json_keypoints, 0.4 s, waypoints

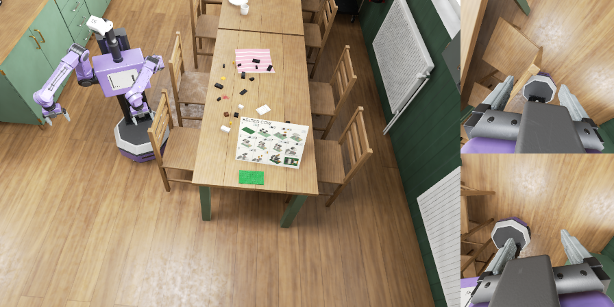R 399 -431 958, 0 0 -100, 0 -100 0, 94. L 588 59 996, 0 7 -100, -1 -100 -7, 94. Base. Camera 1845 95 2431, -50 22 -84, 35 94 4
{"right": {"points": [398.7, -431.3, 1078.4, 398.7, -374.2, 958.5, 398.7, -488.2, 958.4]}, "left": {"points": [587.5, 50.7, 1115.9, 587.2, 2.3, 992.1, 588.1, 116.0, 1000.2]}, "base": [0.0, 0.0, 0.000]}

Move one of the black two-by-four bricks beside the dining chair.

{"right": {"points": [398.6, -431.0, 1078.4, 398.7, -373.9, 958.4, 398.6, -487.9, 958.4]}, "left": {"points": [609.2, 212.5, 1079.0, 607.1, 170.4, 953.0, 600.1, 283.3, 967.0]}}
